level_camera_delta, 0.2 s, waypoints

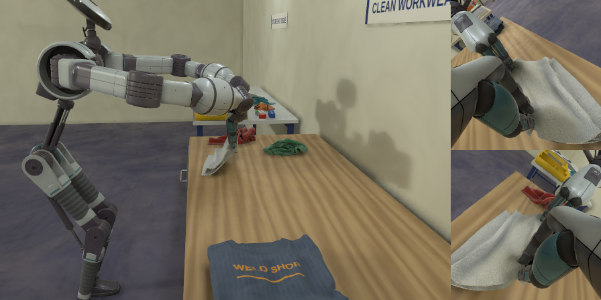R 28 478 1698, -1 100 3, -9 -3 100, 3, tips 18 39 154, 26 61 154, 6 64 154. L 36 477 1861, -1 100 -3, 10 3 99, 0, tips 20 -41 154, 28 -62 155, 6 -62 153. Base. Camera 1417, 0 29 96, 100 0 0

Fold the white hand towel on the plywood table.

R470462498500501500497t506532488i502484493m501492496 L467463498500502500500t504471489i501518492m501507496
